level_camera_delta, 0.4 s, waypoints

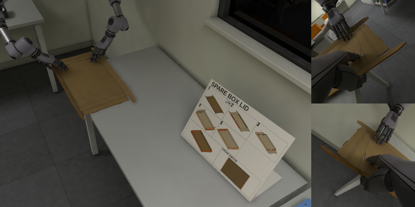R -620 1028 1475, -5 100 -5, 91 7 41, 57, tips 22 65 115, 29 133 108, 5 139 114, -19 134 108, -43 116 93. L -324 1029 1642, 7 100 1, 82 -6 56, 60, tips 21 -61 117, 29 -131 110, 5 -140 113, -19 -133 108, -43 -115 93. Camera 1786, 0 66 75, 100 0 0

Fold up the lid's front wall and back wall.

R538486463496500510486t501518485i500500500m500497502r500500500l499502498 L508486446507500491483t501481486i500498498m500504504r500499500l500499499
